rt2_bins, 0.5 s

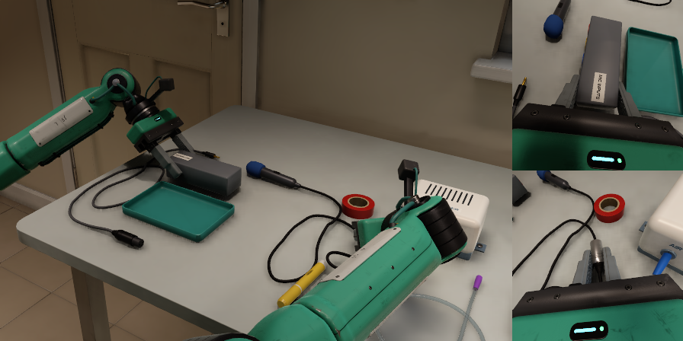R 734 292 28, -4 81 -58, 100 5 0, 18. L 443 574 36, 57 -49 -65, -65 -76 1, 55. Camera 398 -405 537, 17 87 -46, 98 -18 3

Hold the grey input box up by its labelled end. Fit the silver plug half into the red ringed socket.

0 92 119 177 152 135 138 232 149 93 160 131 123 109 152
